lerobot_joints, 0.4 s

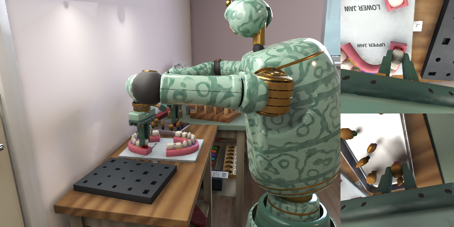R joints 103 59 -91 112 121 -106 -77, 501 -283 52, 0 0 -100, -28 -96 0, 23. L joints 112 17 -101 88 126 -97 84, 546 42 64, 0 -1 -100, 28 96 -1, 23. Torso joints 187. Base. Camera 191 987 432, 25 -93 -26, -97 -24 -5
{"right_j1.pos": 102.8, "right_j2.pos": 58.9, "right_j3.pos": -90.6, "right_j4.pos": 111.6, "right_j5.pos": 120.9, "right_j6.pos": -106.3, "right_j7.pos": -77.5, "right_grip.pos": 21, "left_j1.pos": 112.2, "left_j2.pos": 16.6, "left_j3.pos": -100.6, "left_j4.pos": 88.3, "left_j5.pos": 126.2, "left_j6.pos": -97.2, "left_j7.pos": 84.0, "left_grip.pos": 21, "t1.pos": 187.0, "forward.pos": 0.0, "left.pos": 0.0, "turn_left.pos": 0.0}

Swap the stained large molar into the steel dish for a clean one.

{"right_j1.pos": 102.5, "right_j2.pos": 58.8, "right_j3.pos": -92.4, "right_j4.pos": 111.3, "right_j5.pos": 118.8, "right_j6.pos": -103.6, "right_j7.pos": -78.8, "right_grip.pos": 0, "left_j1.pos": 110.1, "left_j2.pos": 16.5, "left_j3.pos": -101.1, "left_j4.pos": 88.0, "left_j5.pos": 123.7, "left_j6.pos": -95.6, "left_j7.pos": 83.5, "left_grip.pos": 0, "t1.pos": 186.4, "forward.pos": 0.0, "left.pos": -0.2, "turn_left.pos": 0.0}
